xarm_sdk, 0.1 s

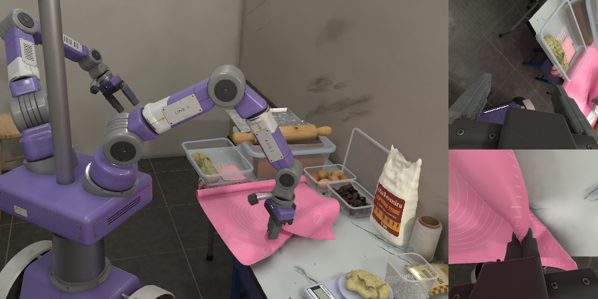R 222 -569 56, 6 13 -99, -65 -74 -14, 5. L 494 180 216, 27 -56 -78, -16 -83 54, 94. Camera -922 -944 892, 81 39 -43, 46 -88 6
right.set_servo_cartesian([221.6, -569.1, 56.4, -172.0, 2.5, -41.0])
right.set_gripper_position(47)
left.set_servo_cartesian([493.6, 180.2, 215.7, 145.5, -18.0, 1.1])
left.set_gripper_position(849)

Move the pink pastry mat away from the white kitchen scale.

right.set_servo_cartesian([220.6, -593.9, 47.2, -166.1, 3.9, -40.1])
right.set_gripper_position(2)
left.set_servo_cartesian([493.6, 180.1, 215.7, 145.5, -18.0, 1.0])
